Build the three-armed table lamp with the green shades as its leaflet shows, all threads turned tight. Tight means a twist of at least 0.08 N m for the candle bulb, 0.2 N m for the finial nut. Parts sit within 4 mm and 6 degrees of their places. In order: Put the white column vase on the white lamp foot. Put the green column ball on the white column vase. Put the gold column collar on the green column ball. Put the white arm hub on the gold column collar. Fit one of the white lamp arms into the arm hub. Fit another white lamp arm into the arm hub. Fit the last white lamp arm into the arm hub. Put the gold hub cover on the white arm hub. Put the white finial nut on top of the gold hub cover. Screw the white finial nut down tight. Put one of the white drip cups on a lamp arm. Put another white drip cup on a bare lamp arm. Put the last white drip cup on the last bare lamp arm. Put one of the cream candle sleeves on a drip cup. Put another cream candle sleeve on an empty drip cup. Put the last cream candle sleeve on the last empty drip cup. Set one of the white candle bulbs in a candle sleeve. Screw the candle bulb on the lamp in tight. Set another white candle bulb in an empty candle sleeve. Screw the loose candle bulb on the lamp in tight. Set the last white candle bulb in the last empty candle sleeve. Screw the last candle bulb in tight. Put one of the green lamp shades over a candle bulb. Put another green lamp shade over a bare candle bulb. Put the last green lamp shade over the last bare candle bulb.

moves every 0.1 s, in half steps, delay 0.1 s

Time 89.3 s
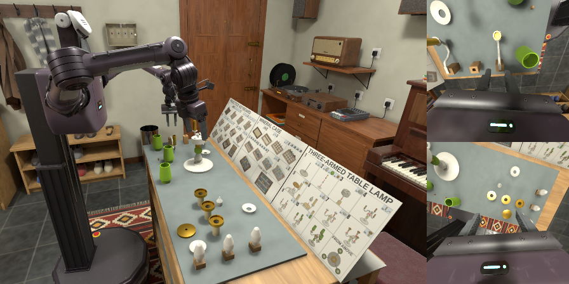C524 R481586460516598514565500424080e401525422 L434638617499600504403500475030e377546653

L484554518502484501500
L487552513
L492542507
L496524502
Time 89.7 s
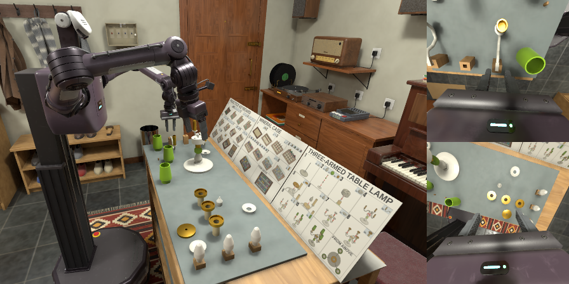C524 R481586460516598514565500424080e401525422 L432648620497600505406499465030e377551654

hold
hold
hold
hold
hold
